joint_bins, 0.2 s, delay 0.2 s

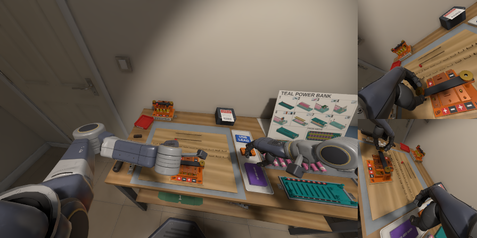R joints 90 103 -99 120 107 -39 -15, 390 -266 1007, 0 0 -100, 79 61 1, 30, tips 15 24 125, 24 69 125, 7 69 125, -10 40 66, -21 39 60. L joints 25 71 -94 125 35 -109 102, 379 64 960, 0 0 -100, -98 -20 0, 19, tips 15 -29 125, 23 -62 125, 6 -62 126, -10 -42 60, -21 -40 54. Torso joints 597. Base. Camera 115 9 1462, 72 9 -69, 13 -99 0

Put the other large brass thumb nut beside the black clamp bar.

128 128 127 128 127 129 128 78 128 128 128 128 128 128 128 128 128 128 128 128 128 128 128 128 130 122 127 128 133 132 9 129 126 128 128 128 128 128 128 128 128 128 128 128 128 128 129 128 128 128
